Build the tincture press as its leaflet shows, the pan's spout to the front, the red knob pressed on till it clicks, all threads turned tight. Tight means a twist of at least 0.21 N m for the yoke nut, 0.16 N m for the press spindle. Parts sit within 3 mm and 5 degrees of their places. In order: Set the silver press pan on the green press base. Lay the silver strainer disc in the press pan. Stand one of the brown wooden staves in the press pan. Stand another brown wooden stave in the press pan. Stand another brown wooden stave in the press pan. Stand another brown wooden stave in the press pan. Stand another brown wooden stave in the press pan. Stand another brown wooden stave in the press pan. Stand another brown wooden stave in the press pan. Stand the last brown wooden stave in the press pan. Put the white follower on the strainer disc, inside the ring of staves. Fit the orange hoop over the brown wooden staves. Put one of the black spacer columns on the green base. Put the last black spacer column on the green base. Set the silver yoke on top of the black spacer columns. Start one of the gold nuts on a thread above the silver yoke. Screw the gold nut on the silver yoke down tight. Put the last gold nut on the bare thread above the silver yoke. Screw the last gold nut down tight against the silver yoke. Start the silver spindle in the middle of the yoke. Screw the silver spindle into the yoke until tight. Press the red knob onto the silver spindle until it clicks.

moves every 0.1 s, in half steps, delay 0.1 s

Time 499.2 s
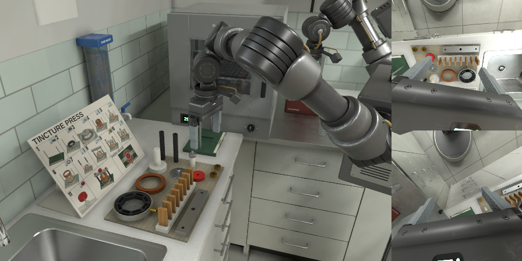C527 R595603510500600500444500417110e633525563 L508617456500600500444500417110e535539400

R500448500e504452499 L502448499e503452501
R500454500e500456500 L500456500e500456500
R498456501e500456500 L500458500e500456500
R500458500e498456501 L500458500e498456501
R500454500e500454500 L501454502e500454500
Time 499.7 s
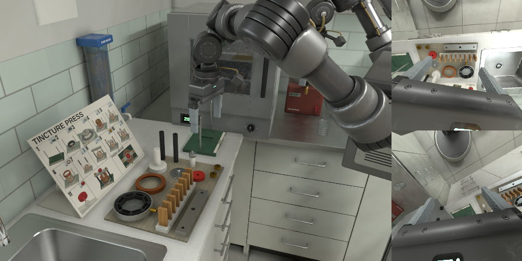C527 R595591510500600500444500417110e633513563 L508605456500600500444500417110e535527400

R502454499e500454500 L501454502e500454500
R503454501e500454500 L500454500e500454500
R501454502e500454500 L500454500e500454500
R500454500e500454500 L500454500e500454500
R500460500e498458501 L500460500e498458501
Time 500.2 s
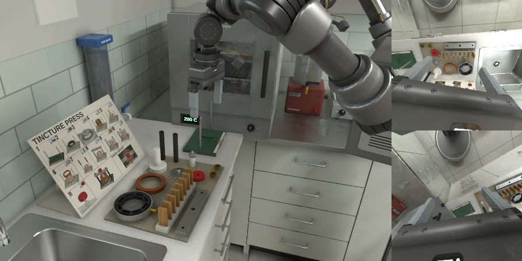C527 R595579511500600500444500417110e633502563 L508593456500600500444500417110e535516400

R500468500e492462502 L500468500e496462499
R500482500e492474502 L502482499e496476499
hold
L500500500
R500498500
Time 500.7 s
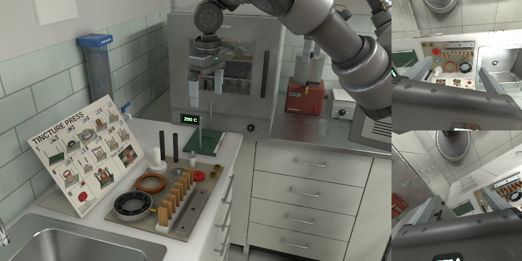C527 R595573510500600500444500417110e632494563 L508587456500600500444500417110e535509400

hold
hold
B500500499
B500500491
B500500476
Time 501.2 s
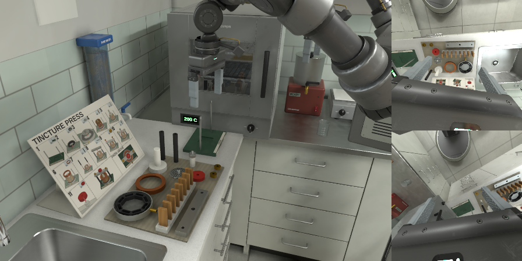C527 R595573510500600500444500417110e633494563 L508587456500600500444500417110e535509400

R501500504 B500500459
L503498508 B501500445
B501500434
B501500428
L502498504 B500500425
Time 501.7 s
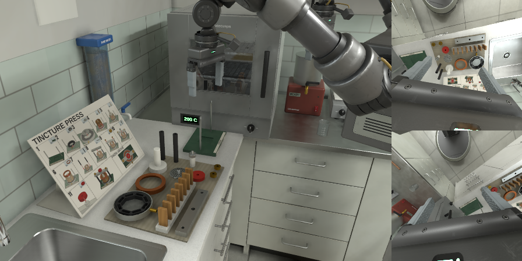C527 R603573519500600500432500427110e648494566 L509587479500600500432500427110e527509419

B500500427
R502498496 B500500434
L499500496 B501500443
B501500455
B500500470
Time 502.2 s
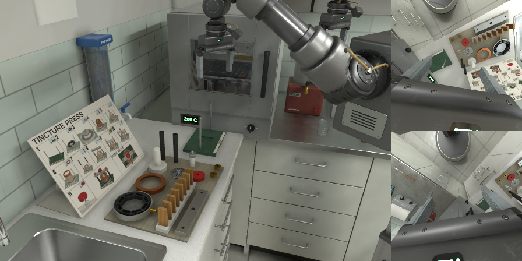C527 R619573531500600500416500445110e674494565 L518587515500600500416500445110e520508453

R496500498 L497500497
B507500507
L497498491 B518500525
R493500498 L494502497 B531501542
L488506505 B540502556
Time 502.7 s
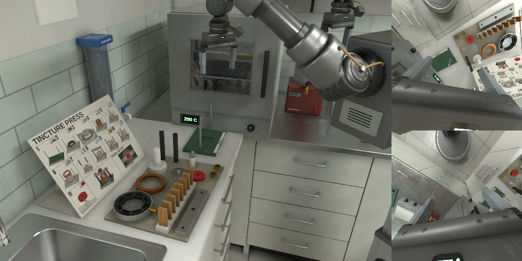C527 R620572534499600500415500448110e675494567 L518586520500600500415500448110e518508459

B549503567
B553503572
R496500498 L496502498 B554504572
B551503569
B545503561
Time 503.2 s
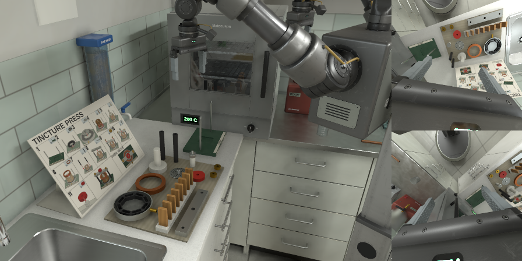C527 R588573544500600500429500430110e636494588 L493587507500600500429500429110e508509446

B536502547
B524501532
R509498501 L510496503 B512501514
L512494504
hold
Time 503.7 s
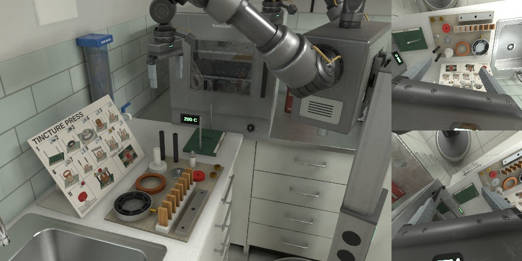C527 R566573546501600500440500420110e607494596 L477588495501600500441500420110e503509437

R510498498
hold
hold
hold
hold
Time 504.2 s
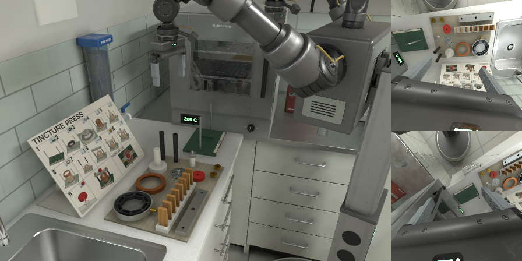C527 R568573546500600500440500420110e608494597 L479587495500600500440500420110e503509438

hold
hold
hold
L508508505500508500460 B500500500
L517518511500516500460
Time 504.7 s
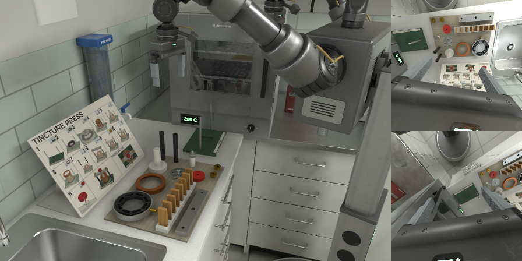C527 R569573546500600500440500420110e608494597 L480587495500600500441500420110e503509438

L530526517500526500460
L540530524500534500460
L548534527500540500460
L551538530500542500460
L547538530500542500460
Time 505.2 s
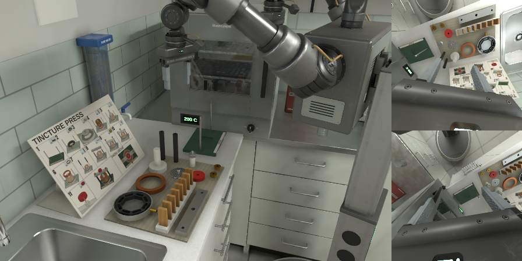C527 R568573546500600500440500420110e608494597 L488594500500600500421500438056e501511441

L547540530500542500460
L545540530502542499466
L546540532502542499500e481524535
L546538534499542498500
L546538534500542500500
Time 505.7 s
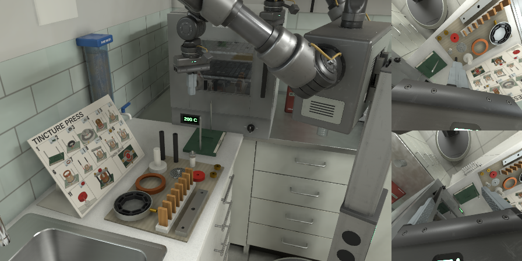C527 R568573546500600500440500420110e608494597 L498603507500600500406500466000e498513447

L545538535500542500500
L545540535502542499500
L545540535499542498500
L543538536500542500500
L541538538500542500500
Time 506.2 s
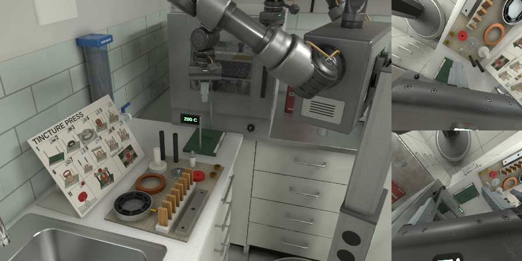C527 R568573546500600500440500420110e608494597 L509613515500600500400500502000e496518460

L540540541502542499500e504514563
L539540543502542499500
L537538542500542500500
L535538543500542500500
L532538546500542500500
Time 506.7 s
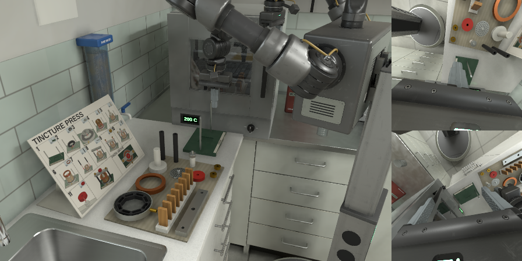C527 R568573546500600500440500420110e608494597 L519623525500600500407500537000e497522477

L528538549502542499500
L527540550502542499500
L523538551500542500500
L519540553500542500500e521526563
L513538553500542500500
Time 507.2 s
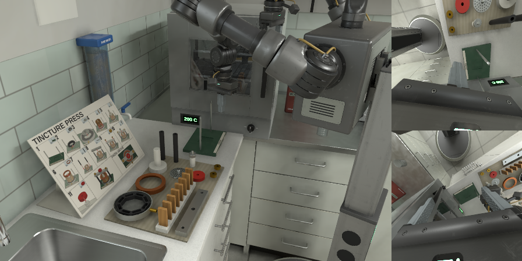C527 R568573546500600500440500420110e608494597 L526632537500600500427500568000e499529493

L507538555502542499500
L501540555502542499500
L494540555503540501500
L487540553501542502500
L483538553501542502500
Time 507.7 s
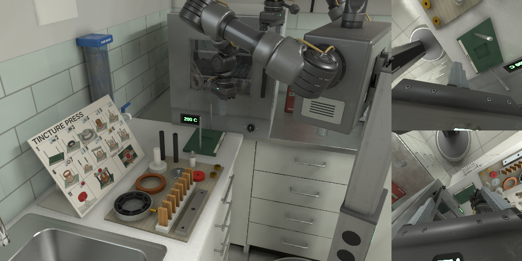C527 R568573546500600500440500420110e608495597 L527642551501600500455500589000e504536506

L479538552500542500500e520526537
L475538549500542500500
L470538547502542499500e510540528
L467540544503542501500e504550522
L464540541503542501500e500556517
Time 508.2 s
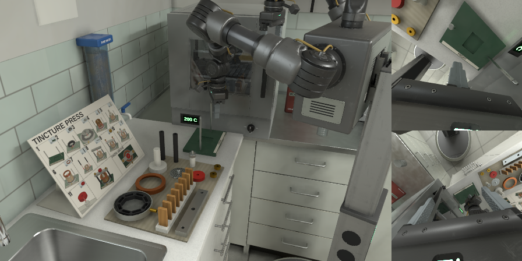C527 R568573546500600500440500420110e608494597 L522652563500600499490501600000e509544515

L463538539501542502500e505556519
L467532533500536500500e504554516
L472526527500530500500e505546513
L480520520501522502500e503536509
L486514514501514502500
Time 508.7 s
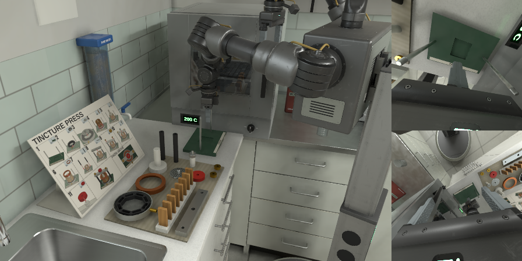C527 R568573546500600500440500420110e608494597 L513660572501600500522500598000e509558520

L494508506
L496504501500502500500
hold
L500498500
hold
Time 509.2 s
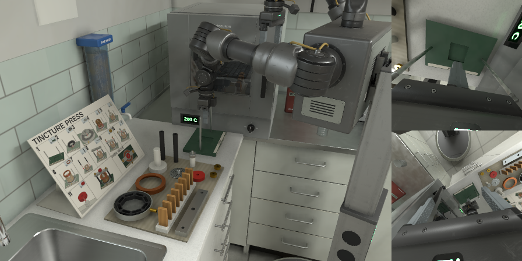C527 R568573546500600500440500420110e607494597 L511662574500600500529500596000e510561521

hold
L499526496
L500552494
L499580492e498574501
L498588494
L499582492500502500500
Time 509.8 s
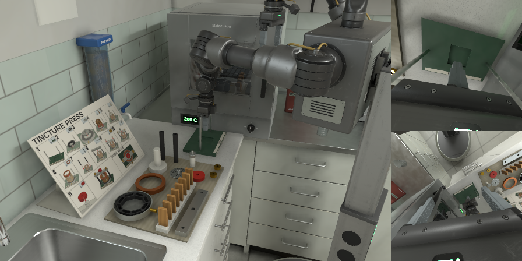C527 R568573546500600500440500420110e608494597 L511673573500600500529500596000e510568521

L500562494
L499540492e498540490
L497524486e490528484
L494510483e484514480
L494504483
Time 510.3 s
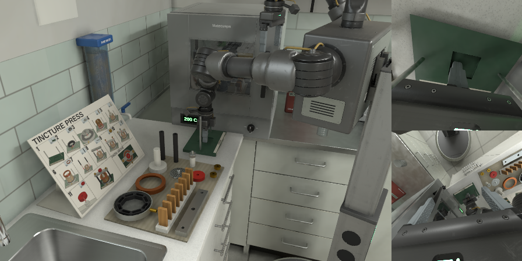C527 R568573546500600500440500420110e608494597 L511685571500600500529500596000e511581520

L495502485
L493500481
L491500476
L490500472
L487500464
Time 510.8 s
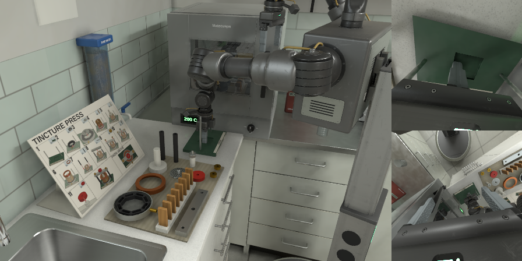C527 R569573547500600499440500420110e608494597 L510685570500600502530498595000e507581517

L485502459
R498498488 L484502457
L483502453
L482502451492498503500
L481502447
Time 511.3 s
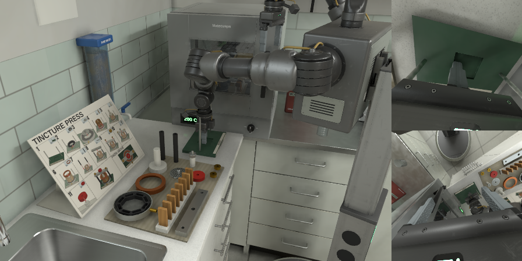C527 R569573547500600499440499420110e608494597 L510685568501600504530496595000e504580514

L481502447
L481502447
L480502445
L478504446
L478504446
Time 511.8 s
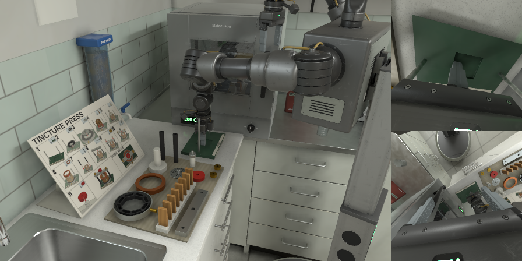C527 R569573547500600499440499420110e608494596 L509685564501600505529495595000e501580510

L478504446
L478504444
L478504446
L480504450
R498498488 L483504459
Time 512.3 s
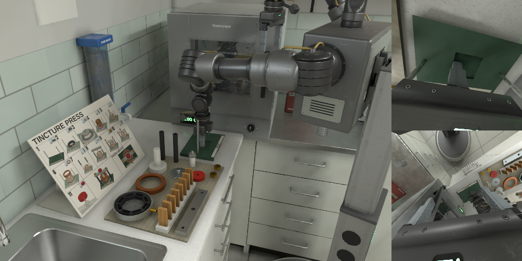C527 R569573547500600499440499420110e608494596 L508685561502600505529495595000e499579507

L489504476
L495502493
L499490504
L501474508
L501448510496500501500
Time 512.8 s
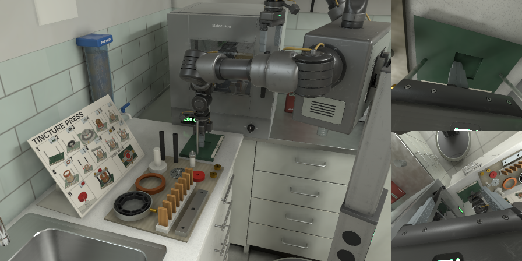C527 R568573545500600500441500420110e607494596 L507683560500600501529499596000e501578510

R503500503 L505436507
L503440503e496450501
L502456499e496462501
L499476498
L499492498
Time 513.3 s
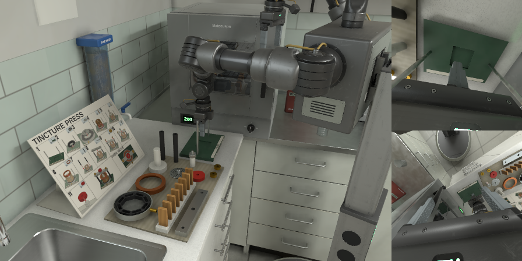C527 R569573546500600500440500420110e608494597 L508672562500600500529500596000e501570510

R497500499
L497500499
hold
L499488498500500500540
L497464499500500500540
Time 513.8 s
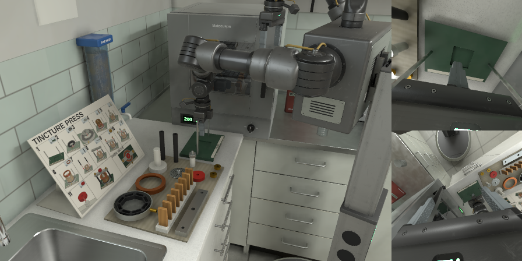C527 R568573546500600500440500420110e608494597 L507671561500600500529500596000e500569510

R499500498 L482446496500496500540
L460440489500492500540
L436442476500486500527
L418446462500482500500
L413452447500480500500
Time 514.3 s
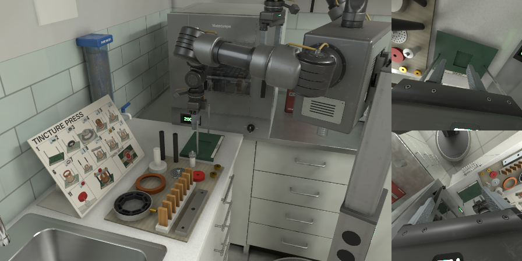C527 R568573546500600500440500420110e608494597 L496657557500600500521500598047e496559502

L412458434500480500500
L416468422500478500500
L421482416500478500500e468484422
L426494408500478500500e471486421
L429498404498478501500e474492416
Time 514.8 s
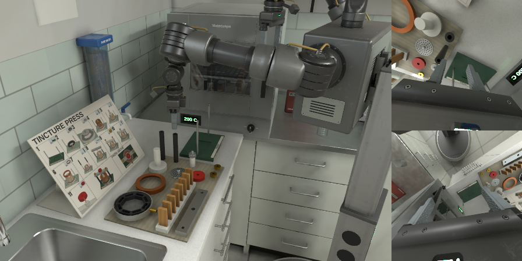C527 R568573546500600500440500420110e608494597 L478650541500600500505500600047e489555488

L434502400500476500500e476500415
L438506399500476500500
L442516400500478500500
L447530400498478501500
L452540403500478500500
